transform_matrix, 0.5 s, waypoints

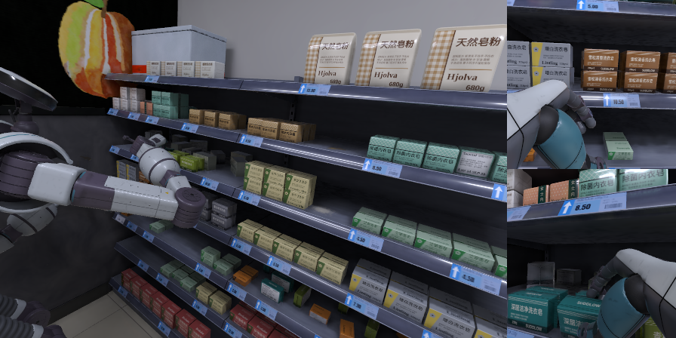R 712 78 1176, 44 64 -63, 82 0 57, 39, tips 22 27 153, 29 89 155, 5 84 154. L 554 247 833, 47 -54 -70, -88 -24 -40, 51, tips 22 -22 153, 29 -93 154, 6 -94 154. Base. Camera -149 -1159 1501, 80 53 -26, 57 -81 10
right matrix: -0.364 0.820 0.442 0.712 0.767 -0.005 0.642 0.078 0.528 0.573 -0.627 1.176; gripper: 0.039; thumb: 0.022 0.027 0.153; index: 0.029 0.089 0.155; middle: 0.005 0.084 0.154
left matrix: -0.047 -0.883 0.468 0.554 -0.806 -0.243 -0.539 0.247 0.589 -0.402 -0.700 0.833; gripper: 0.051; thumb: 0.022 -0.022 0.153; index: 0.029 -0.093 0.154; middle: 0.006 -0.094 0.154
base: 0.000 0.000 0.000

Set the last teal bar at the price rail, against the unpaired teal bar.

right matrix: -0.410 0.776 0.480 0.694 0.749 -0.015 0.663 0.076 0.521 0.631 -0.575 1.197; gripper: 0.052; thumb: 0.022 0.022 0.153; index: 0.029 0.094 0.154; middle: 0.005 0.094 0.154
left thumb: 0.022 -0.021 0.153; index: 0.030 -0.094 0.154; middle: 0.005 -0.094 0.154
